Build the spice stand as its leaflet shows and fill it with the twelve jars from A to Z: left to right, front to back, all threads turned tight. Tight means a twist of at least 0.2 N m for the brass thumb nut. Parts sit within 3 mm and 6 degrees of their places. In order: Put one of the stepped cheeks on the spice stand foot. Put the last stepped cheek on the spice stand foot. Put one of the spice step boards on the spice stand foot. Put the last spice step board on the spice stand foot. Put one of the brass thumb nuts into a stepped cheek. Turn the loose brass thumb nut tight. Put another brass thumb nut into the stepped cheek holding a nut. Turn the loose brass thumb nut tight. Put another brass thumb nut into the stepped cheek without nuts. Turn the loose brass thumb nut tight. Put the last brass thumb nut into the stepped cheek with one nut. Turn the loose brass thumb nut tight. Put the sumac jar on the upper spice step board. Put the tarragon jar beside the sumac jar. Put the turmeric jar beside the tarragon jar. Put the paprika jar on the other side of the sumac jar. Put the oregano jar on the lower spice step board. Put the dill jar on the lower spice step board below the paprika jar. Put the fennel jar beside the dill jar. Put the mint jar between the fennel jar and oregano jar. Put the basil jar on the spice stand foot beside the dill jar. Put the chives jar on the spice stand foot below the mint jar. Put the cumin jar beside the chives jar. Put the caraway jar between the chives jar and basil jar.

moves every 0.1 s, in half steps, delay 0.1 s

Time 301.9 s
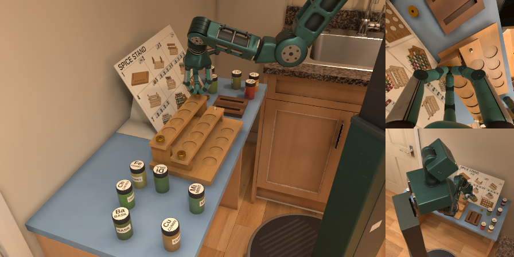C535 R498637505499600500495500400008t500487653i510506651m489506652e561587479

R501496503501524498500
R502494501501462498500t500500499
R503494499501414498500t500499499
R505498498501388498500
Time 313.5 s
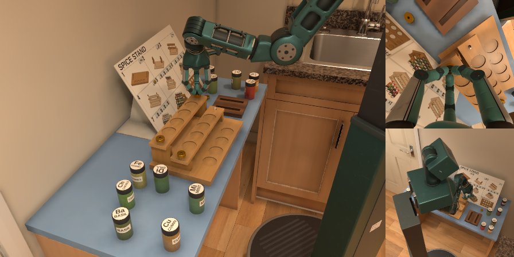C535 R498636505501600499523499403008t500488652i511506652m489506653e566590479

R504498502502382501500t500499500
R499502502501390503500
R499510502499430502500
R499518502500480500500
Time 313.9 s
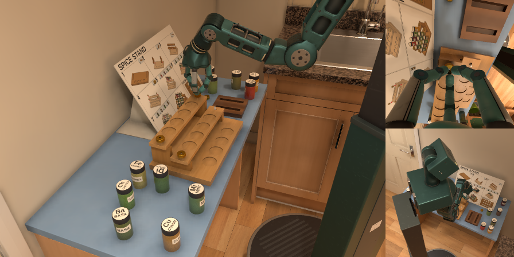C535 R498637505500600500581500441008t500488652i511506652m489506652e575594480

R502516501500542500500
R502516501500588500500
R502514501499614497500t500501500
R500514500499622497500t500502500i502501501
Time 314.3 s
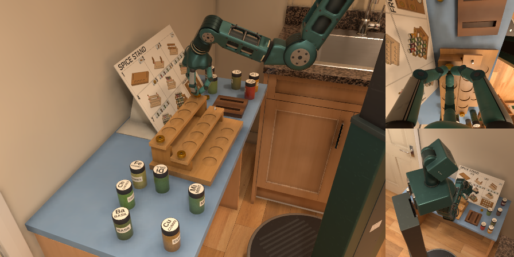C535 R498637505499600499545500411008t500487653i510506652m489506652e570592479

R500514500501622498500
R502512501503614497500t500503499
R502504501502574496500t500504498
R502496501502524496500
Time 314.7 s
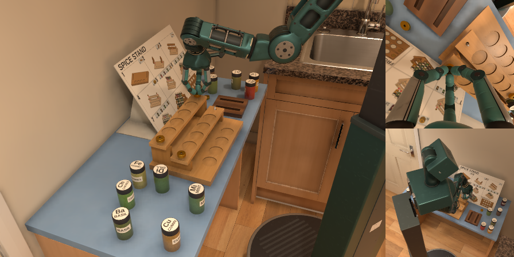C535 R498637505499600500475500403007t500488653i510506652m490506652e559586479

R502494501501462498500t500500499
R502496501500414500500
R504498500500390500500
R504498500500384500500
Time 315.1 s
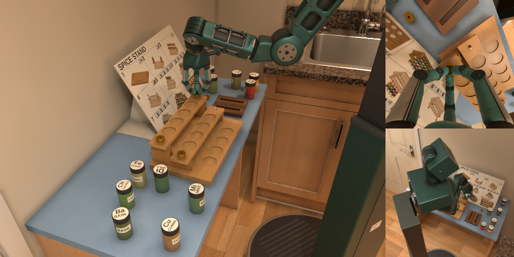C535 R498637505500600500513500401009t500488652i511507652m489506653e563589479

R502498501500382500500
R499502502500390500500
R498510504502428501500
R501518503501478503500
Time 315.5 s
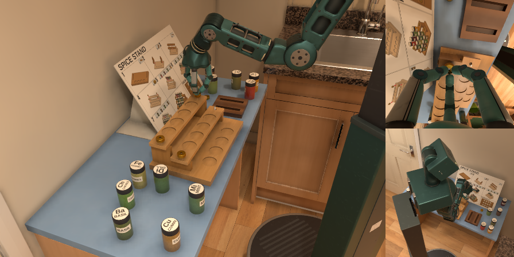C535 R498637505501600500581500441009t500488652i511507652m489506652e575594480

R502516501500542500500
R502516501498590499500
R500516500499616497500
R499514502501622498500t500502500i503502501m498501501
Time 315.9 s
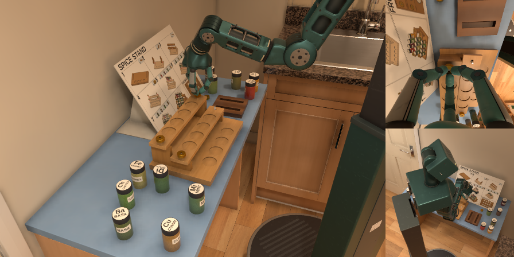C535 R499637505499600499545500411007t500487652i509505651m490506651e570592479

R500514500501622498500t500503500m496502502
R500510500501614498500t500503501i505502503m495502503
R503502499502574496500i504502503m494502503
R503494499502524496500
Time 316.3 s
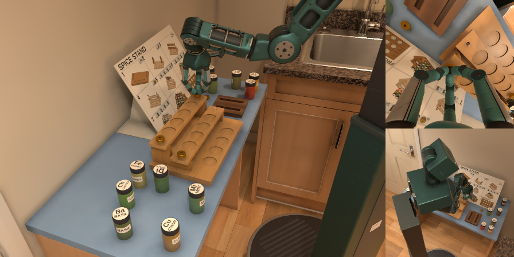C535 R498637506499600500478499402006t500489653i511506651m490506652e561587479

R503494497501462498500t500498499
R503496499500414500500i501501501m499501501
R504498500501390498500t500497499i501500500m499500500
R504498502500384500500t500499500
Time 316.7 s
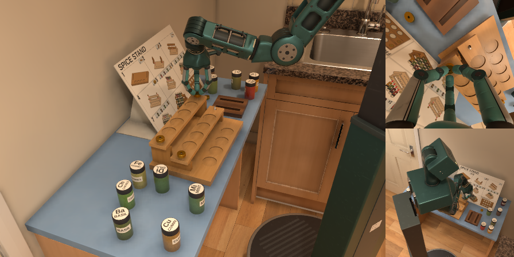C535 R498636505500600500523500403012t500487652i513508653m487508653e566590479

R502500501500382500500
R499502502500390500500t500501500
R499500502501430503500
R499500502501472503500
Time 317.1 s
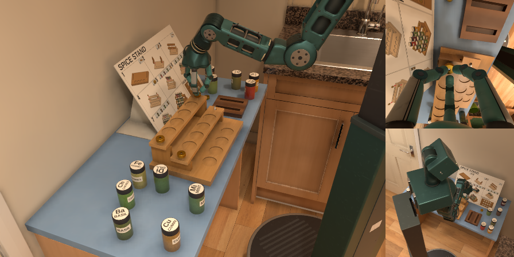C535 R498636505500600500581500441013t500488652i513508653m486508653e575594480

hold
hold
hold
hold
R502502501498500499500
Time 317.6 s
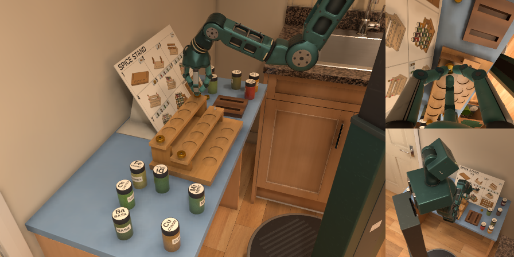C535 R498636505500600501582501443012t500488652i513508653m486508653e575594480

R504502502
hold
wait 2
Ri497498499m503498499
hold
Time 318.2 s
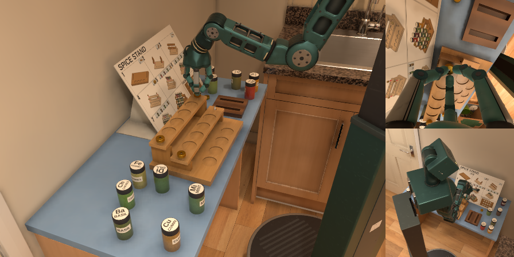C535 R499636505500600500582500443012t500488652i513508653m486508653e576594480

hold
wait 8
R498498499
hold
hold
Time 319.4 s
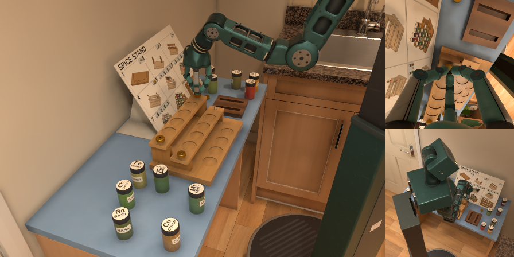C535 R498636505500600500582500443008t500488652i511506652m489506652e575594480

hold
R502510501
R502518501500508500500
R502516501501546498500
R503516499501588498500i500500501
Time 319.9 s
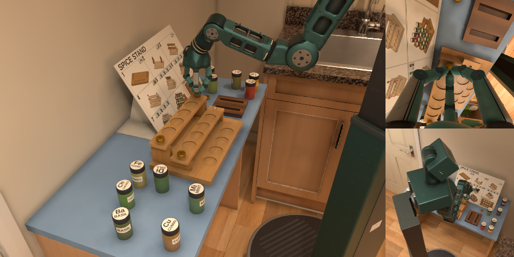C535 R499637505499600500579500439007t500488652i510506652m489506652e574594480

R500514500501612498500
R497514501501620498500t500502500
R498514499501620498500t500502500i504502502
R498510499501612498500t500502501i505503503
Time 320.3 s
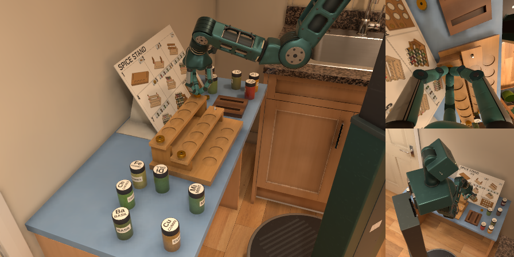C535 R499637506500600500514500401003t500489652i508504651m491505651e564589479

R500502500501574498500t500500501i506503503
R501494498t500498500i504502502
R501494498t500497499i504503502
Ri504503502
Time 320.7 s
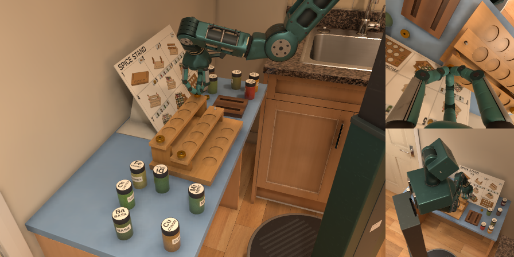C535 R498637505500600500472500404007t500489653i511506652m490506652e559586479

Rt500499500i501500500
R502498501t500500501i499499500
R500500500500498500500t500497500i501501499m496502500
R500500500500488500500t500491500i507504499m491505500
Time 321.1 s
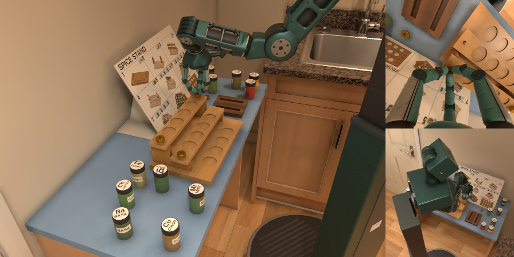C535 R499636505500600500472501404009t500487653i512507653m490506652e558586479

R500500500500470500500t500490500i508505499m491505500
R500500500500446500500i507504500
R500500500500426500500
R502500501500414500500
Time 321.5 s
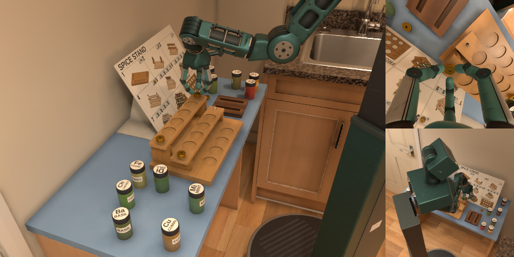C535 R498636505501600500499500400028t500477652i519511652m481511652e564589479

R502500501499418502500
R500506500499448502500
R500514500500478500500
R500520500
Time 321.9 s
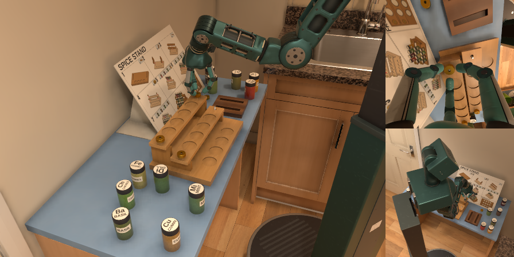C535 R498637505500600500544500410030t500477653i520512652m480511652e570592479

R500520500m499500500
R500512500
hold
hold
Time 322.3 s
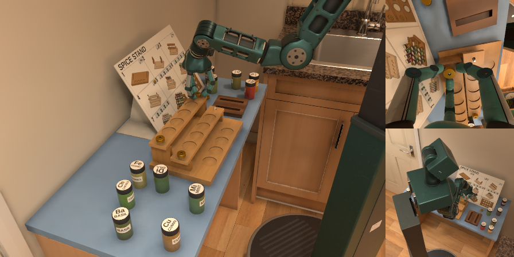C535 R499640505501600500545500411030t500477653i520512652m480512652e571592479

Rt500503500i498499500m502499500
Rt500505500i496498500m504498500
R500500500500502500500t500505500
Rt500505500i496498500m504498500
Rt500500499i496498500m500500501
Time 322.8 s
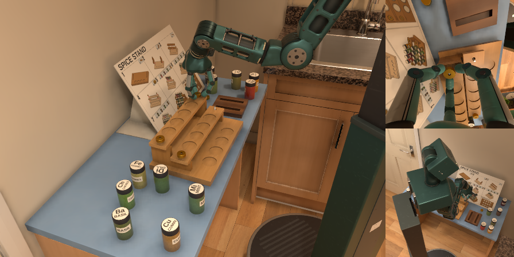C535 R498640506500600500544500410023t500480653i517510652m482510653e571592479

R500500500500504500500t500499499i496498500m499500500
R500500500500516500500t500507497i494497497m507496496
R500500500500528500500t500517493i483490489m519489489
R500500500500536500500t500520490i478487485m524486485
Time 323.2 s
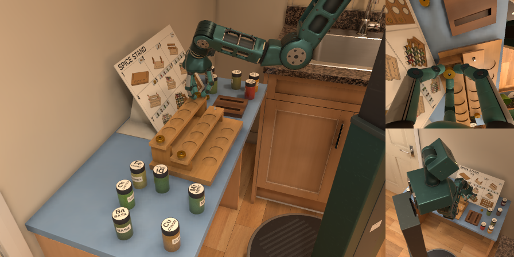C535 R499640506500600500537500407020t500482652i515509652m483510652e569592479

R498500499500538500500t500518491i479488486
R498500499500538500500t500520490i477487484m526485483
R498498499500540500500t500522489i474485482m529484481
R498498499500540500500t500524487i472484479m531482478
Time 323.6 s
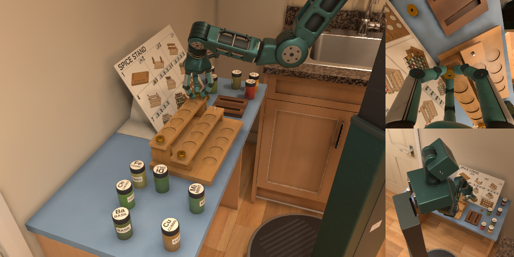C535 R499640506500600500512500401018t500484652i514508651m483510652e565590479

R498498499500540500500t500524486
R498498499500540500500
R498498499500538500500
R498498499500524500500
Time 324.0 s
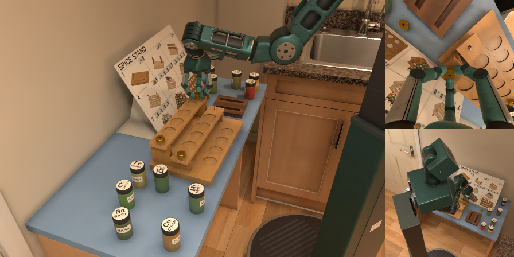C535 R499640506500600500484500401018t500484652i514508651m483510652e561587479

R498498499500510500500
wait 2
Rt500512494i485492491m517491491
Rt500501500i499500500m501500500
R497498501500500500500t500499500i501500500m499500500
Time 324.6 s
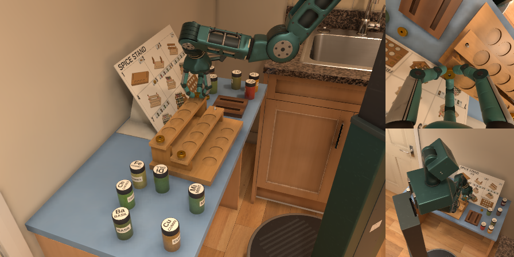C535 R499640505500600500477500403019t500483652i514508652m482510652e560587479

Rt500499500i501501500m499501500
Rt500498499i501500499m499501499
R500500500500496500500t500498499i501501499m498501499
R500500500500480500500t500497500i501501499m498501500
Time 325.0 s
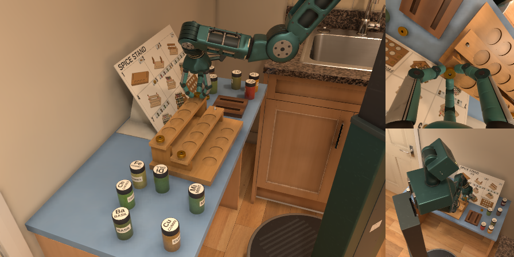C535 R499640506500600500478500402024t500481652i517510652m481511652e560587479

R501502498500462500500t500498500m499501500
R501502498500454500500m501500500
R502500501500452500500t500499500i501501500
R502500501500452500500t500499500
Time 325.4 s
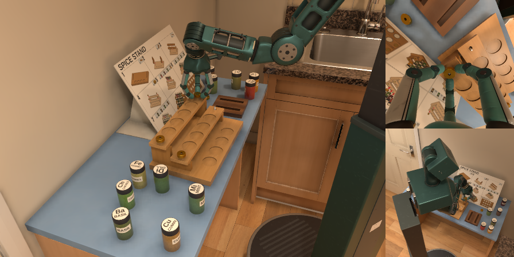C535 R499640505500600500508500400027t500479652i518510651m480511652e565589479

R500500500500452500500i501501501m500500501
R500500500500452500500t500499501i501501501
R499500502500456500500t500499501
R502500501499472502500
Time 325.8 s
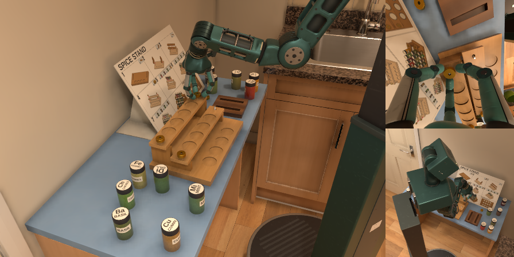C535 R498640505501600501540500408029t500477653i520511652m480511653e570592479

Rt500499500
hold
Ri501500500
Rt500503500i498499500m503498500
Rt500505500i496498500m505497500
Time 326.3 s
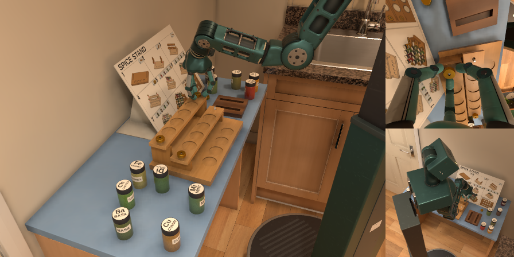C535 R499640505500600500545500410029t500477653i520511652m480511653e571592479

Rt500505500
Rt500505500i496498500m501499499
R500500500501502498500t500501500i496498500
Rt500505498i495497498m508495497
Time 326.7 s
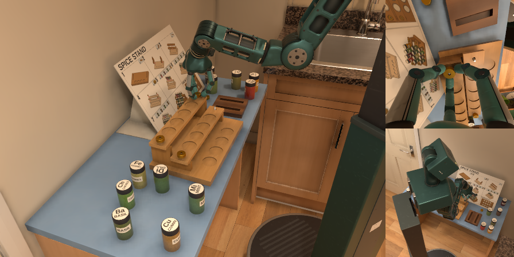C535 R499640506500600500544500410022t500481653i516509653m482510653e571592479

R500500500500504500500t500514493i484491491m520488490
R500500500500514500500t500519490i478487485m525485485
R502500501500528500500
R500500500500536500500i479488487
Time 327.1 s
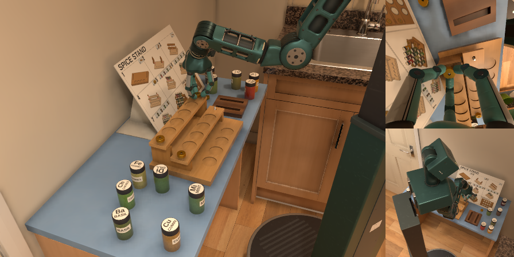C535 R499640505500600500535500406019t500482652i515508652m484509653e569592479

R499500502500540500500t500521489i477487485m526485483
R501500503500540500500t500523486i475485482m528484480
R501500503500540500500t500526485i472484480m530482478
R501500503500540500500
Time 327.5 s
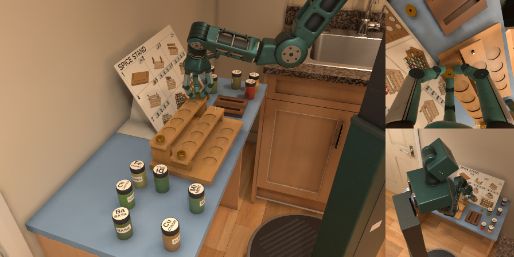C535 R498640505500600500512500401018t500482652i515509651m485509652e566590478

R502500501500542500500t500524486i471483479
R503498497500542500500
R503498497501538498500
R503500497501524498500
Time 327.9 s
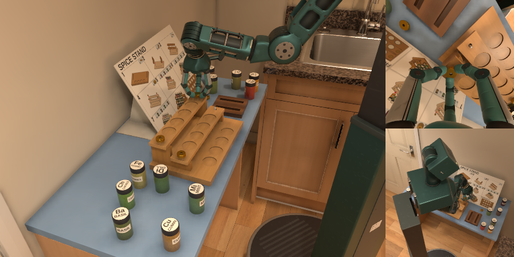C535 R498640506500600501481501402017t500484651i517510652m486508652e560587479

hold
R503500497498504499500
hold
hold
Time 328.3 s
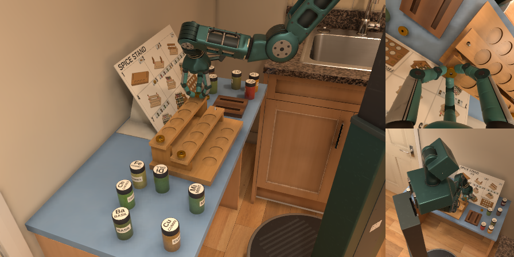C535 R498640506500600500477500403017t500484651i517510652m486508652e560587479

Rt500517491i475486485m523488486
R503500497500500500500t500506497i491495496m508496496
Rt500499500i500500501m499500500
R503498497500502500500t500499500i501500500
R503492497t500499500i501501500m499500500
R501484498t500499499i502501499m499500499
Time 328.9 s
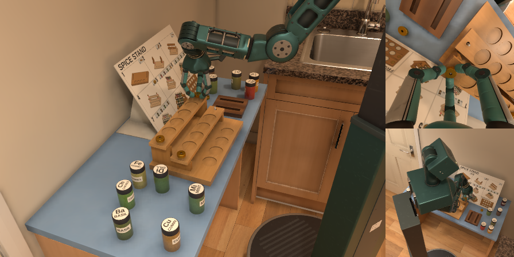C535 R499640506500600500477500403023t500481652i518510653m483510653e560587479

R501472498t500498499i503502500m499501499
R500464500t500498499i501501500
R500468500t500497500m497502500
R500480500t500498501
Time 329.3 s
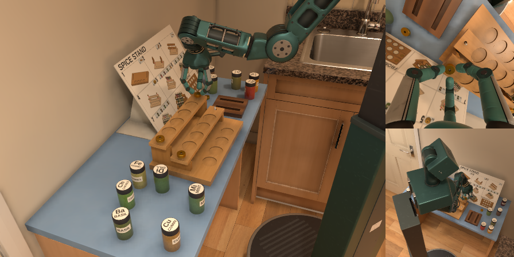C535 R499634505500600500477500403026t500479651i520512652m482510652e559586479

R500490500t500498501
hold
hold
Ri501500500
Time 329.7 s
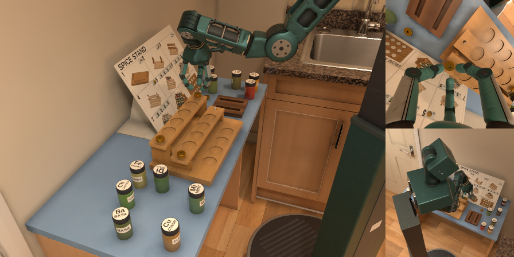C535 R499632505500600500476500403029t500477652i520512652m480512652e559586479

R499502502t500498500i502501500m498501500
R500504509500496500500
R504506520500492500500
R508510536500486500500
R511514553500478500500
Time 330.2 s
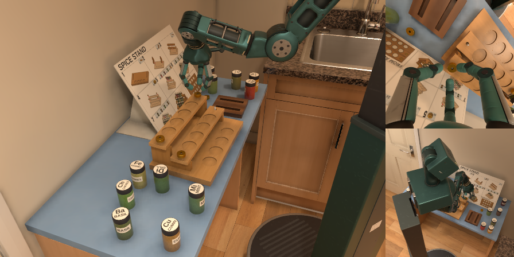C535 R499633508500600500480500402033t500475652i522512652m478513652e559586480

R516520571500470500500
R519524583500466500500
R520526592500464500500
R520526592500462500500
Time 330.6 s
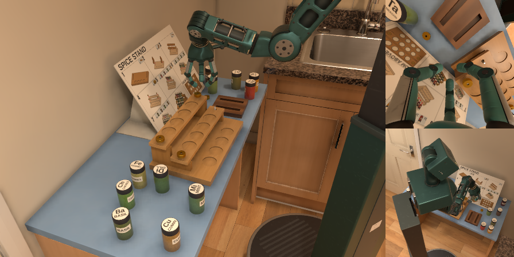C535 R502637523501600500501500400034t500475652i522513652m478513652e564588485

R517526584502464501500
R514524575501468503500
R513522559501476503500
R510520546502482501500
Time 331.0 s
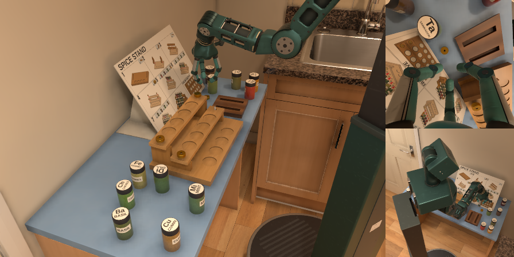C535 R507643541500600500527500404034t500475652i522513652m478513652e569589492

R505518528502488501500
R503514517500492500500
R502510505
hold
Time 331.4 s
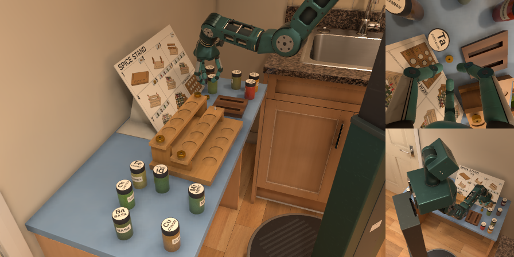C535 R507646545501600500533499406034t500475652i522513652m478513652e569589494

hold
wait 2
R500512500
R500526500
R500548500
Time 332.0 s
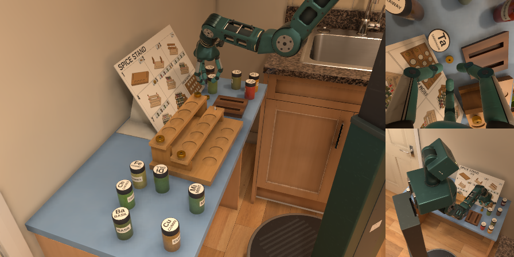C535 R508648545501600500533500406034t500475652i522513652m478513652e569589494

R498564499
R500570500
R500562500
R500544500
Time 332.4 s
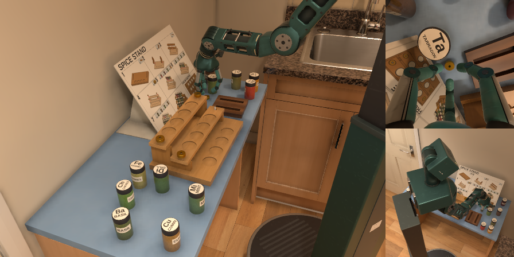C535 R507661545501600500533499406034t500475652i522513652m478513652e567588496

R500528500
R500514500
hold
hold
